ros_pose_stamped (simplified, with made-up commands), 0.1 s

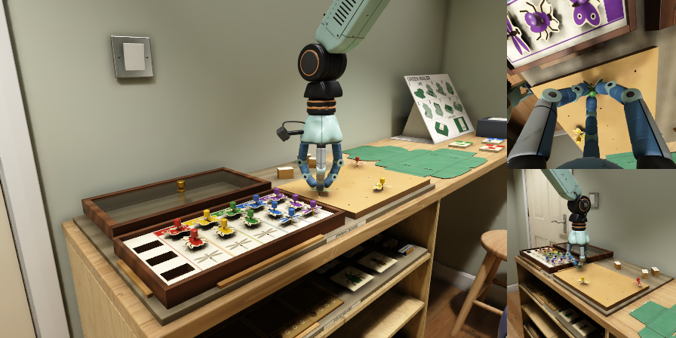R 426 -19 57, -1 0 -100, 65 -76 -1, 14, tips 0 -14 147, 14 8 147, -14 8 147. Base. Camera -35 561 291, 74 -62 -27, -65 -76 -3
pose: {position: {x: 0.4256, y: -0.0190, z: 0.0574}, orientation: {x: -0.938, y: -0.347, z: 0.003, w: 0.002}}
gripper: {position: 0.0144}
thumb: {thumb_x: 0.0000, thumb_y: -0.0142, thumb_z: 0.1469}
index: {index_x: 0.0139, index_y: 0.0076, index_z: 0.1468}
middle: {middle_x: -0.0136, middle_y: 0.0076, middle_z: 0.1469}
base: {forward: 0.0000, left: 0.0000, turn_left: 0.000}

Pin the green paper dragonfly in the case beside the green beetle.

gripper: {position: 0.0000}
thumb: {thumb_x: 0.0000, thumb_y: -0.0082, thumb_z: 0.1469}
index: {index_x: 0.0089, index_y: 0.0056, index_z: 0.1468}
middle: {middle_x: -0.0086, middle_y: 0.0046, middle_z: 0.1469}
